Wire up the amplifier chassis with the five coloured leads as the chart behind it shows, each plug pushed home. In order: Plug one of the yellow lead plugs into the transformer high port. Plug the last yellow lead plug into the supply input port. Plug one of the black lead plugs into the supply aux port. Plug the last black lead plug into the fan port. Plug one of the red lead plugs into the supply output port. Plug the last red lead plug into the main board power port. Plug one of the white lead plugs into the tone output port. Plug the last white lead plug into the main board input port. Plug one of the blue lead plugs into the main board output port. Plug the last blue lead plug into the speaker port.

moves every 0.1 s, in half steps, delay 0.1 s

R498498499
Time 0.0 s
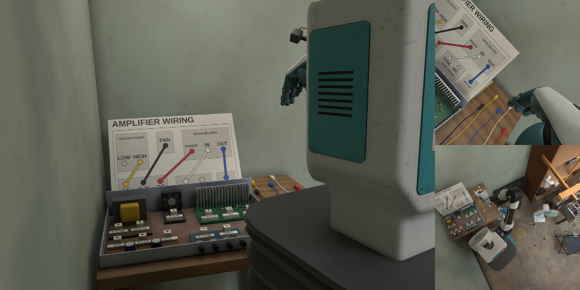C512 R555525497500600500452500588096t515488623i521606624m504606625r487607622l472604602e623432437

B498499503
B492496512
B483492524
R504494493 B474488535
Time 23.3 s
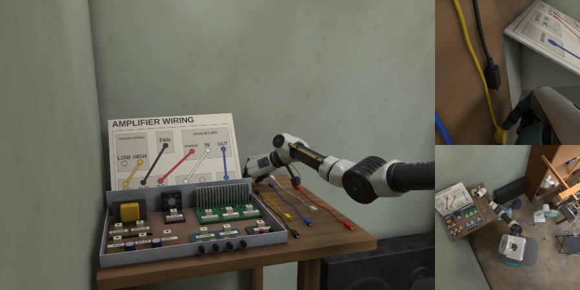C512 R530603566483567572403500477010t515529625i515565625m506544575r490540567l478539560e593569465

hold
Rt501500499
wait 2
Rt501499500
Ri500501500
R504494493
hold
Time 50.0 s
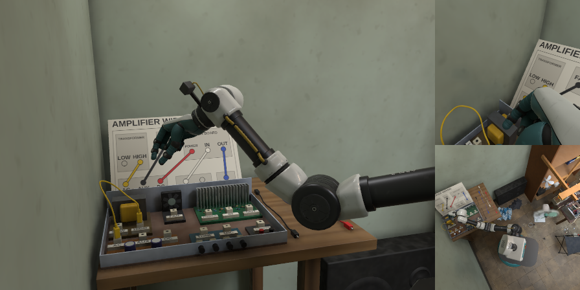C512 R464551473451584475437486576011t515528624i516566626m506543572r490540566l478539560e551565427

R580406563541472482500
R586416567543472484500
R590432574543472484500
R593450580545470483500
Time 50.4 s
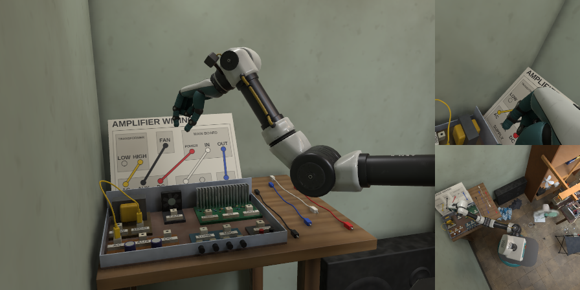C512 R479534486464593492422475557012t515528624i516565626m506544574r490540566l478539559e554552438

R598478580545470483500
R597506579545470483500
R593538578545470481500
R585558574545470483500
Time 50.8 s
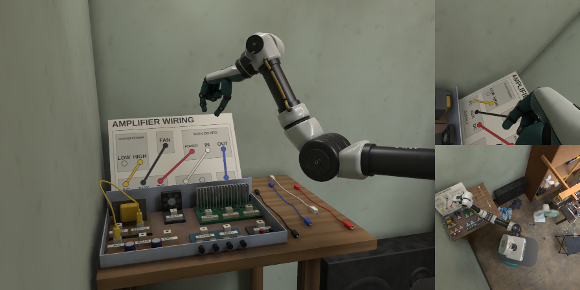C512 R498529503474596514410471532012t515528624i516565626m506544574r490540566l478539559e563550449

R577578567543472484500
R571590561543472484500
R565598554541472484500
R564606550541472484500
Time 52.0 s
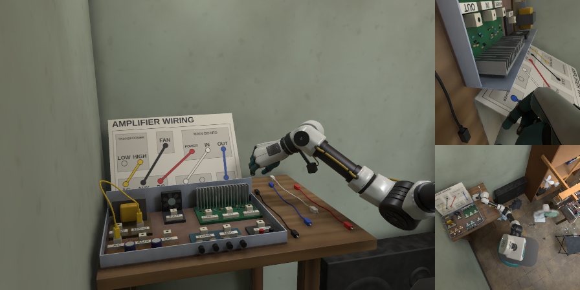C512 R533587537478569569405500469012t515528624i516565626m506544574r490540566l478539560e617586462

R507524504
R504506499
hold
hold
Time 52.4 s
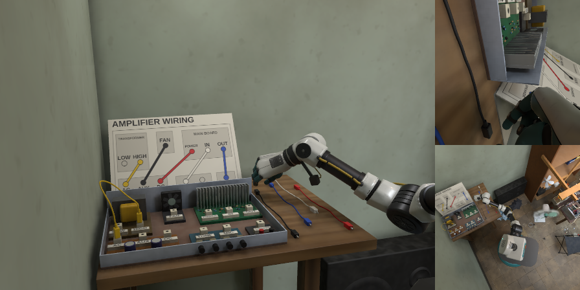C512 R535595539477568569405500468012t515528624i516565626m506544574r490540566l478539560e620588461

hold
R492506502
R483518507502500501500
R480528510
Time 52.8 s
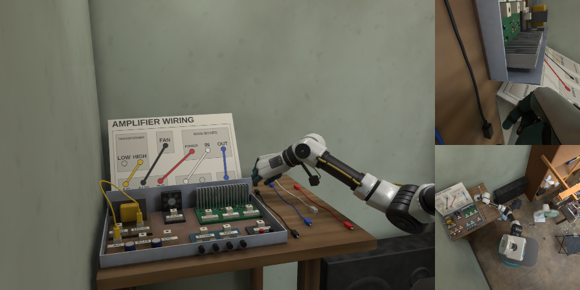C512 R534596540477568569405500469012t515528624i516565626m506544574r490540566l478539560e619588461

R483530507504500501500
R490524503
R496518499
hold
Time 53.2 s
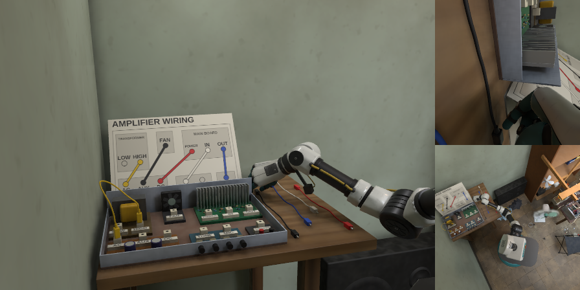C512 R531602541477567571405501469012t515528624i516565626m506544574r490540566l478539560e615590459

R501502496
hold
hold
R501496498i499500500
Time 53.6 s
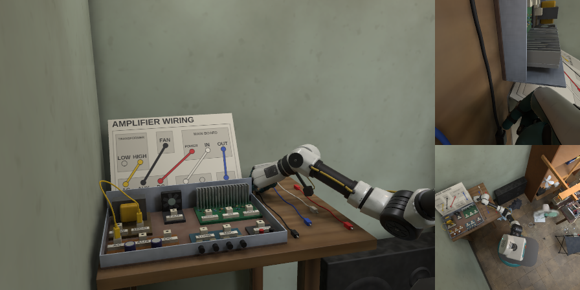C512 R531603541477567571405501469012t515528624i516565626m506544574r490540566l478539560e615591458

Rt500504500i500495500
hold
Rt500504500i501494500
Rt500504500i501494500
Rt500504500i501494500
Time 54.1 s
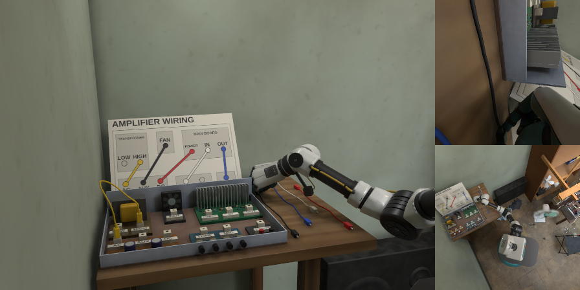C512 R531603541477567571405501469005t515532624i516561626m506544574r490540566l478539560e615591458

Rt500504500i501493499
Rt500503499i501493498
Rt501513495i502485494m500500498r500500498l500500498
Rt501514495i502485494m500500497r500500497l501500497
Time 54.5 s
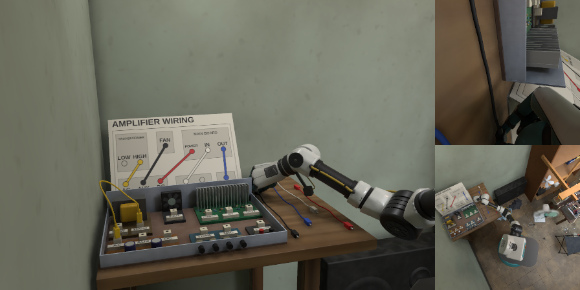C512 R531603541477567571405501469003t515533625i516557626m506544574r490540566l478539559e615591459

Rt501512496i502489496m500500497
Rm500500497r500500497l501501497
Rm500500497r500500497
Rm500500497l500500498
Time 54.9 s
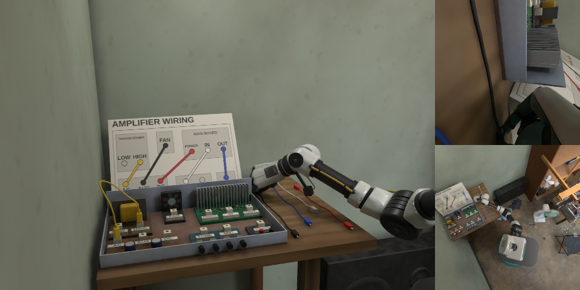C512 R531603541477567571405501469002t515534624i516556626m506544570r490540562l479540556e615591459

Rt502511497m500500497r500500497l500500498
hold
R501492498m500500497r500501497l500501498
R499476498
R499450498
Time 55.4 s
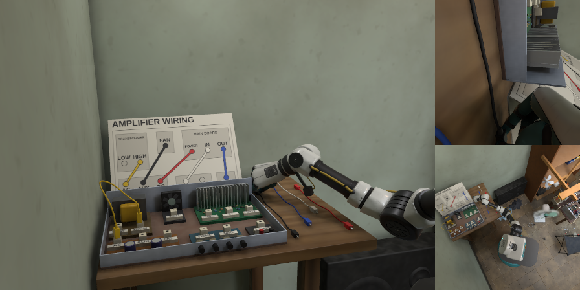C512 R531603541477567571405501469002t515533624i516556626m506544567r490540559l479540553e615591459

R499412498m500500497r500501498l500501498
R502382499499500502500
R506366500492502502500
R508362500488502503500m500501499r499501499
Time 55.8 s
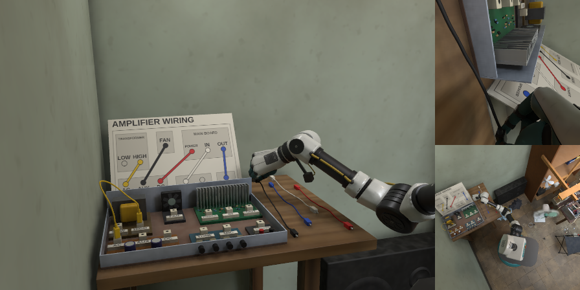C512 R531589542477567571405500469002t515533624i516556626m507544564r490542557l478541551e613586462

R507364502483502505500
R505362503477504507500
R505364495471504508500
R505366482467506509500
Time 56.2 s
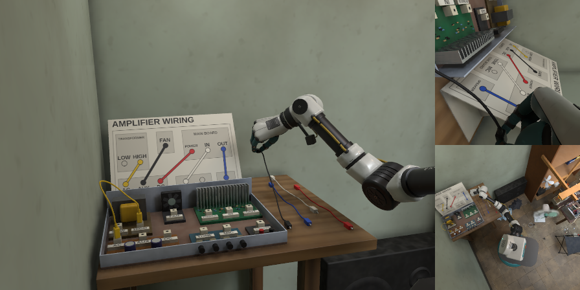C512 R532564542476574563405494471002t515533624i516556626m507545563r490542556l478542551e605572468

R510388456466508512500
R517416429466510512500
R526442399466512512500
R533456382466512512500t502514495i502487495r500501500
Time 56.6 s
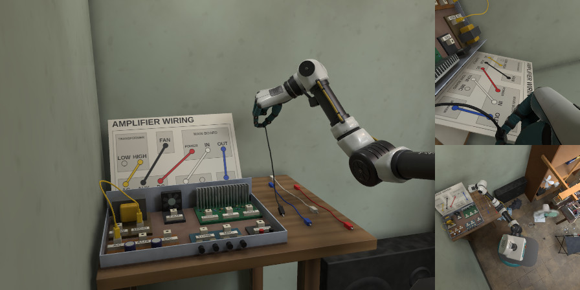C512 R534543535473584547404481478002t515533624i516556626m507545563r490542556l478542551e599560470

R532470377468514513500t502517494i502485494
R530474386468514513500t503519493i503482493
R519476412472512512500t503521492i504480491
R508474442477512513500t503523491i504478490
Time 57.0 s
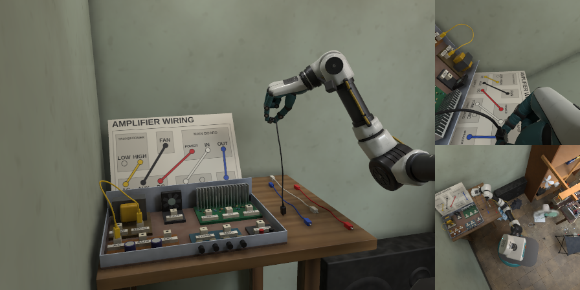C512 R540536512469590531405470493002t515534624i516556626m507545563r490543556l478542551e615564473

R493466469481512514500t503524490i504476489
R482456486485514513500t503518494i503483493
R468448490487514512500t502510497i501490496
R459448489489516512500
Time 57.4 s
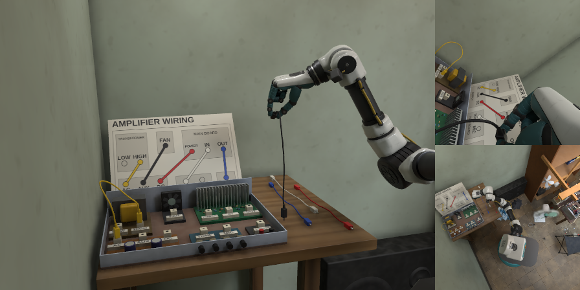C512 R539531504463590522408461505001t515535624i518556626m507545563r490543556l478542551e616563473

R451458487489516513500t503512496i502488495
R442470485492518515500t503515495i502485494
R429484485494518514500t503517494i502483493
R418490482493518512500t503515495i502486495
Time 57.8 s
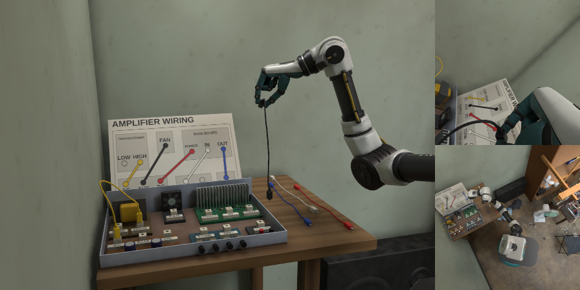C512 R530523502458589519413454518002t515534624i517557625m507545563r490543556l478542551e598563469

R405492479493518512500t504517494i503483494
R400494478494518514500t504520493i504481492
R401496480496518514500t503522491i503478490
R405498481495518512500t504524490i502476488
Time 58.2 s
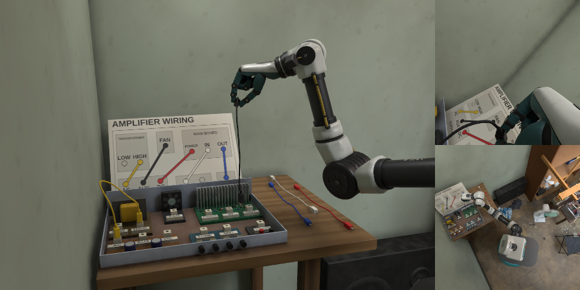C512 R512522499452586520420448531001t516534624i519556626m507545563r490543556l478542551e576564458

R414502481495518512500i498476488
R422508481495516512500t509523491
R433520484493514512500i504477489
R442532485493512510500t507522492i503481492
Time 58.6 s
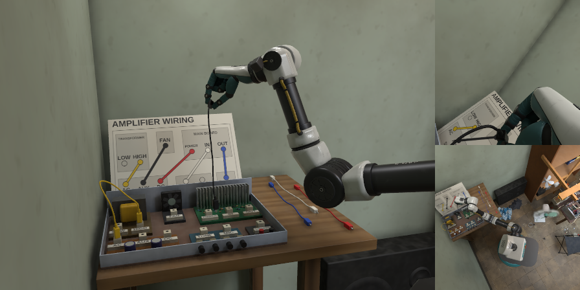C512 R494523496448583522428444542001t514534624i516556625m507545563r490543556l478542551e563564445

R453546488492512508500t504515495i502489496
R462552492491510507500t502512496i502491497
R476548496487508506500
R487540497485508504500t501511496
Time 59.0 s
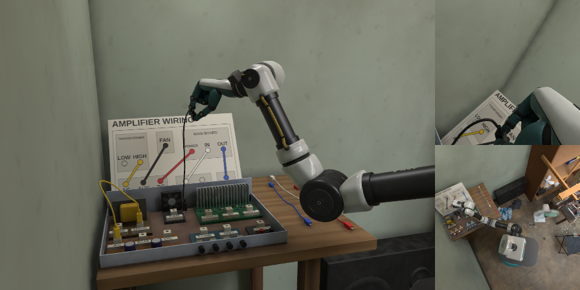C512 R484531494445581521435443550002t518534624i516557626m507545563r490543556l478542551e559569438

R496528493478506504500t500510497i501489496
R502522485474506503500
R509520473470506502500
R513528459465506502500
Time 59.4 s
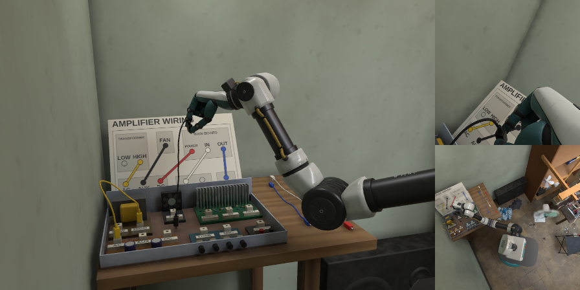C512 R482538493443582512439449561002t517534624i516557626m507545563r490543556l478542551e560573436

R515540442461506501500
R518548432460504499500t501513496i502488496
R516556425460504499500t501515495i502486495
R513556428460504499500t501518494i503483494
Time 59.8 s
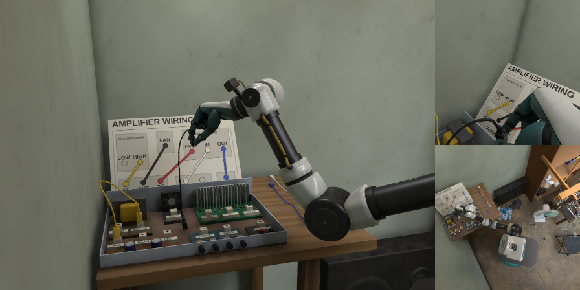C512 R485546483443582494442465574002t517534624i516557626m507545563r490543556l478542551e561578433

R495552433462504496500t502520493i504481492
R475544441465502495500t502522491i504478490
R447542446470502496500t502524490i503475488
R429548454474502497500t503516494i499482492
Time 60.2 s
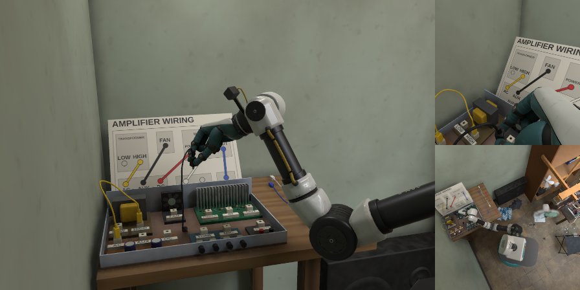C512 R485557469444579475444486582001t516535624i521557626m507545563r490543556l478542551e561584425

R418560461483502499500t504510497i499489496
R417572465489500499500t505511496i500488495
R418584467t505514495i500486494
R421586470t504517494i502483493
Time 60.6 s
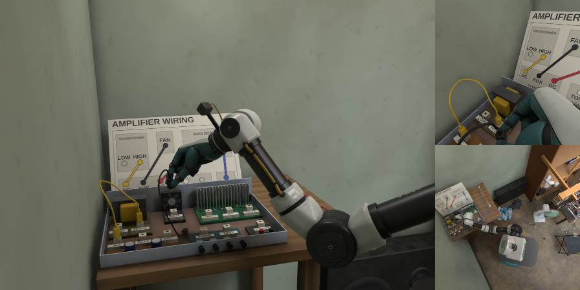C512 R470569461445576465445498583002t515534624i517557626m507545563r490543556l478542551e557584417

R432580473t503520492i503481492
R448564479t503522491i504479491
R469542486t503524490i505477489
R486526494
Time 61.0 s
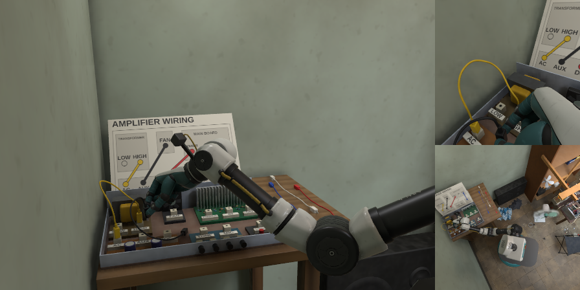C512 R456585456445575464444499583001t517535624i516557625m507545563r490543556l478542551e555584412

Rt502520492i504480491
Rt501513496i502487496
Rt501510497i502490497
Rt500510497
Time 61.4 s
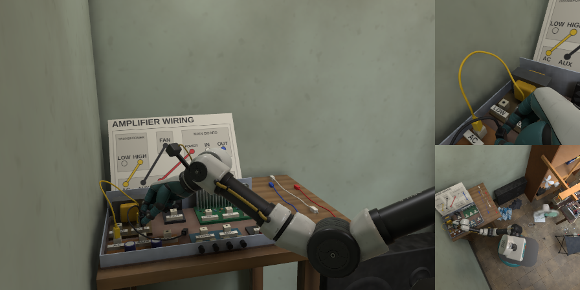C512 R454588456445575464445499583001t517535624i516557625m507545563r490543556l478542551e556584411

hold
R503502495504500507500
R508508492512500520500
R509512489515502523500
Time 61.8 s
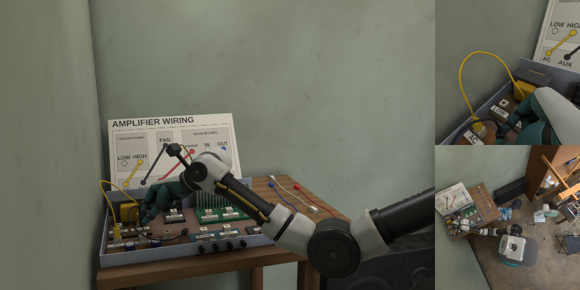C512 R454589456444575465445497583002t516534624i516557626m507545563r490543556l478542551e556585410

R504510493t501512496i502487495
R498506499504500505500t501510497i501488496
R494506502
R496504501i501489496
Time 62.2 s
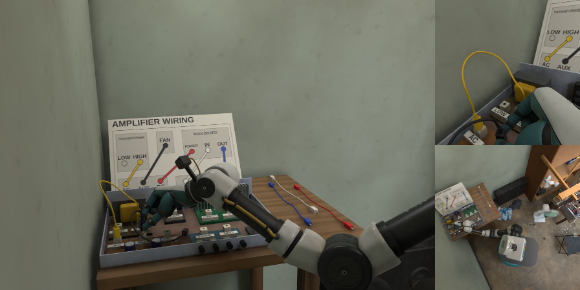C512 R454591455436571470446486583002t516534624i516557626m507545563r490543556l478542551e560591407

R499502498t501511497
R501502498
hold
Rt500512496i502488495
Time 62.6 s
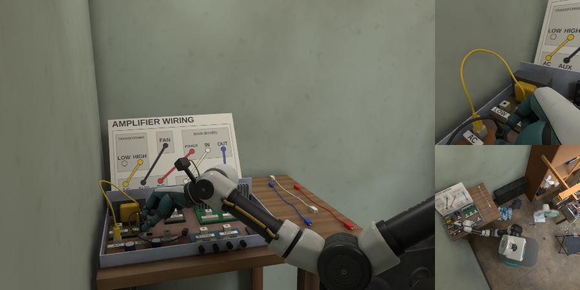C512 R454592455436571470446486583002t517534624i516557626m507545563r490543556l478542551e560591407

Rt500515495i503485494
Rt500517494i503483493
R501500496t501522491i504478490
R501504496t502530486i506470485
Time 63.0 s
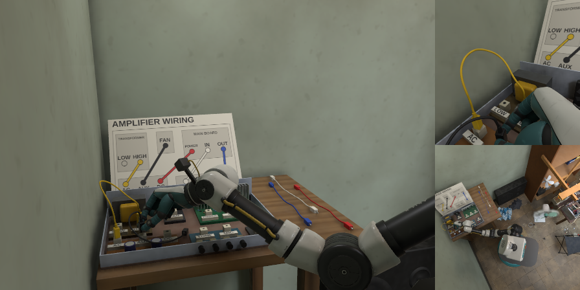C512 R454592455436571470446486583002t517534624i516557625m507545563r490543556l478542551e560591407

R503510495t502532485i506468483
R503512495i506467482
R502516493t502531485i507467482
R502518493
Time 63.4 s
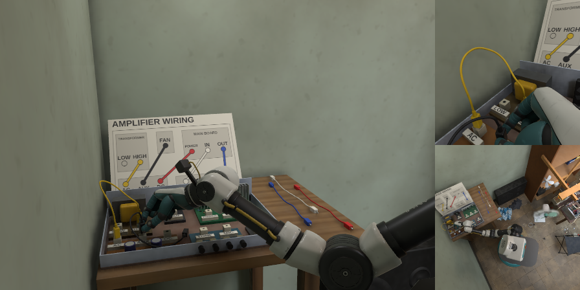C512 R454593455436570470446486583000t517536623i516557626m507545563r490543556l478542551e560592407

R502520493
R500520494
hold
hold
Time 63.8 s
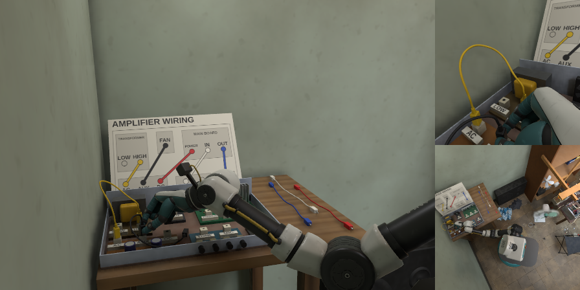C512 R454594455435570470446485583000t517536623i516557626m507545563r490543556l478542551e561593406

R500506494t501523490i505474487
R501500496t500508498i502490497
R501498496t500499500i500501500
R503496497t500497500i499503500
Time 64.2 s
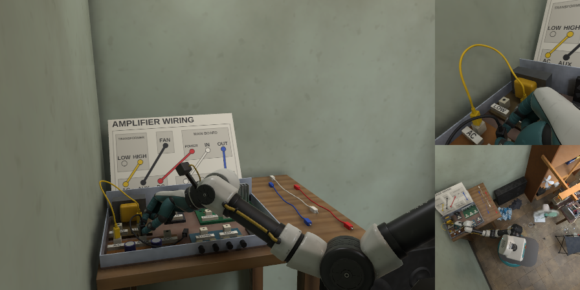C512 R454594455436571470446486583001t517536623i516558626m507545563r490543556l478542551e560592406

R513488503t500495500i499504500
R525476516t499492500i499506499m500499505r500498503l500499504
R539466541504496499500t498495501i499506499m500499504r500497504l500499503
R545466564507490494500i499503500m500499507r500499505l501498506
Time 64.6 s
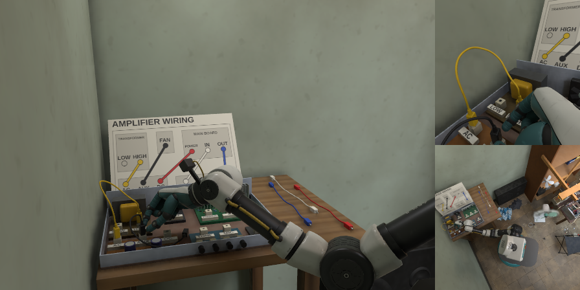C512 R457592457436571470446486583010t517530624i515564625m507545565r490542558l478541552e561593407

R545474585514480484500m500500504r500500503l500500503
R539484593521472473500i500499500m500501504r500500502l500500503
R534494590528470467500m499501503r500500502l500500502
R532498576531470464500r500500502
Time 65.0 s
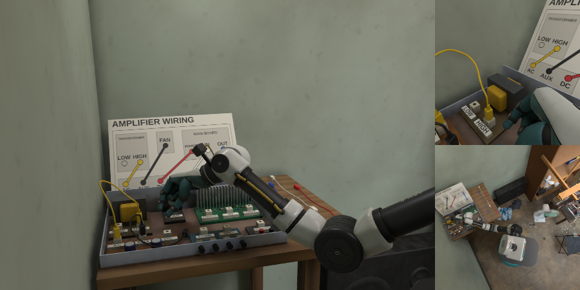C512 R466589474450581470433486573012t515528624i515566626m507544570r490541562l478540557e563589422

R530494548531472464500m500500502r500500502
R526488520531476462500r500500502l501500501
R524482489530480460500r500500502
R520480467532480458500m500499501l501500501
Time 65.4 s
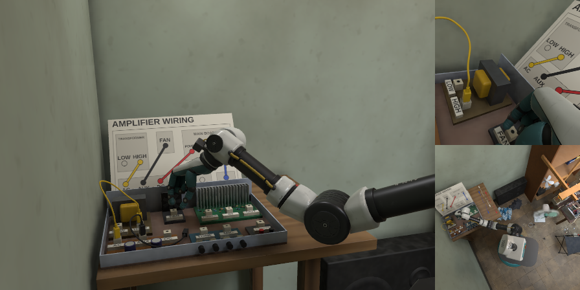C512 R472589483476595481418491557012t515528624i515566625m507545572r490541564l478540558e560578432

R516478452532480458500
R514480446532482458500m500499501r500499501l500499501
R511482443530484458500
R510488441529482456500
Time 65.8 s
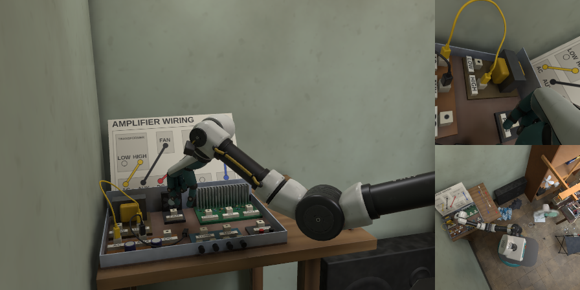C512 R477586476505600501411504545011t515528624i515566625m507543574r490540566l479539560e553572424

R506494440526484459500
R507502444523486462500
R506512457516490475500
R506520471508494485500
